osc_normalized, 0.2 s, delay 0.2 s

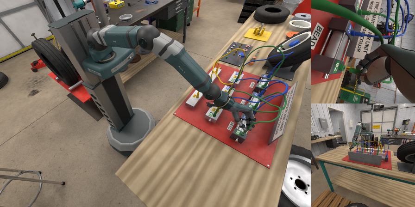R 894 14 970, 62 -51 -60, 67 74 7, 3, tips 14 36 124, 24 56 126, 7 52 125. Base. Camera 749 -446 1570, -39 49 -78, 84 53 -8

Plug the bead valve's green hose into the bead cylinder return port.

[0.000, -0.001, -0.015, 0.001, 0.007, 0.000, 1.00, 0.000, 0.000, 0.000, 0.000, 0.000, 0.000, 0.000, 0.000, 0.000, 0.000, 0.000, 0.000]
